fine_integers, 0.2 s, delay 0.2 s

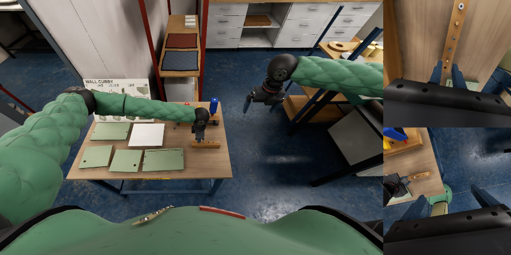R 577 -302 363, 0 0 -100, 0 -100 0, 110. L 590 -47 97, 0 0 -100, -100 2 0, 23. Base. Head 0 54. Camera 137 -4 858, 57 0 -82, 0 -100 0
57739,-30158,36292,-31394,-5,-30,11000,59024,-4712,9742,21969,-22429,19,2333,0,0,0,1,9503

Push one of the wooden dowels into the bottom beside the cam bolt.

57727,-30158,36298,-31395,-5,-31,11000,58981,-4697,8275,21968,-22429,24,2333,-1,2,3,-1,9501
